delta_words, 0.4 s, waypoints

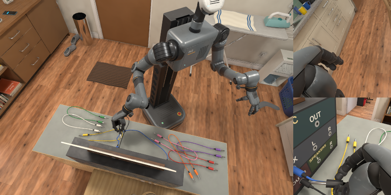R -124 943 344, 9 84 -54, -99 14 5, 1, tips 17 34 123, 24 58 125, 6 45 63, -14 43 56. L 709 911 509, 0 100 0, -50 0 87, 96, tips 17 13 122, 29 -106 123, 6 -107 125, -18 -107 121. Base. Camera 1076, 4 85 52, 100 -5 0

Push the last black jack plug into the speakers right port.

R left 16 away 6 cw 3 close 1t502508498i499492497m500500501r500500500 L right 0 B500500500
